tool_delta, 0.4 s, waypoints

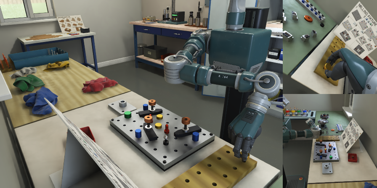R 306 456 533, -1 100 0, -76 -1 -65, 20, tips 14 27 124, 24 62 125, 6 62 125, -10 41 58, -21 40 53. Base. Camera 484, -2 41 91, 100 4 0

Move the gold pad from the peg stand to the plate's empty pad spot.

R500499495500500500485t503522493i498488496m500492497r500501498l500501498 B500500500
